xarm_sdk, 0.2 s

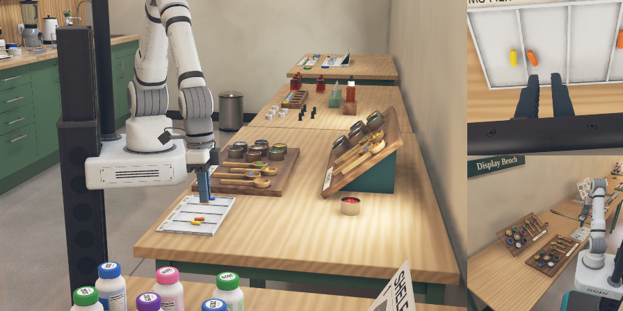R 185 -490 65, 7 -2 -100, 32 95 0, 14. Base. Camera 58 -1883 541, 13 96 -26, 99 -14 -1
arm.set_servo_cartesian([184.7, -490.1, 65.3, 179.9, 4.4, 161.6])
arm.set_gripper_position(104)
base.move(0.0, 0.0, 0.0)

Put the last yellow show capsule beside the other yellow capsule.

arm.set_servo_cartesian([165.1, -519.7, 53.2, 180.3, 0.9, 153.1])
